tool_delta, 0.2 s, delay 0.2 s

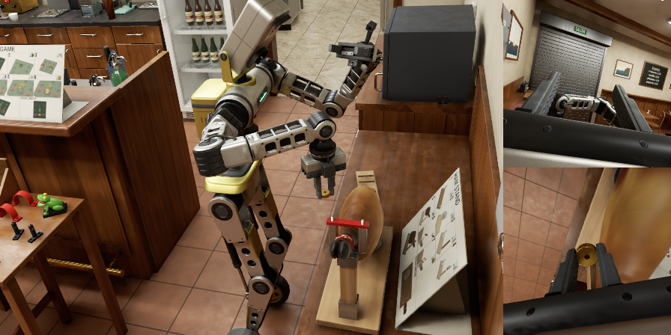R 115 810 1145, 1 100 1, 96 -2 27, 25. L 214 502 1409, -50 -40 -77, -84 -1 55, 70. Base. Camera 1122, -6 53 85, 99 11 0

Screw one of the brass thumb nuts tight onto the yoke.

R417474444500500498475 L500500500 B500500500
